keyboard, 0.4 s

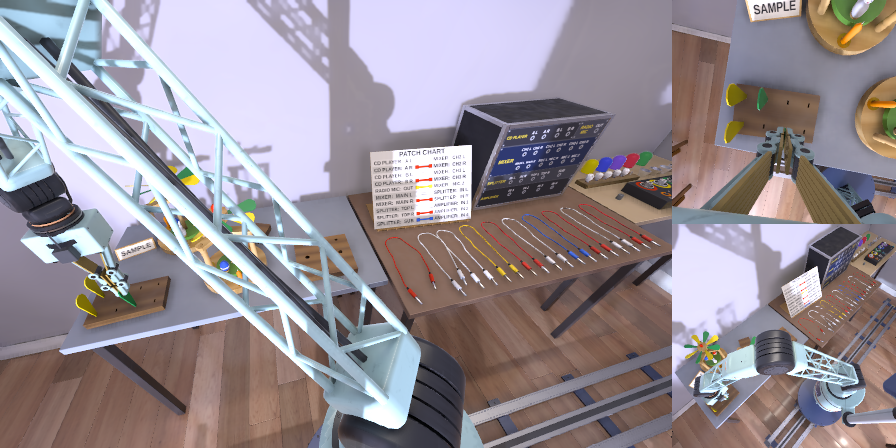R -616 613 454, 2 100 1, 95 -3 32, 2. Base. Camera 722, 0 64 77, 100 0 0

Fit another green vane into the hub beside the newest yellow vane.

> r5 x2
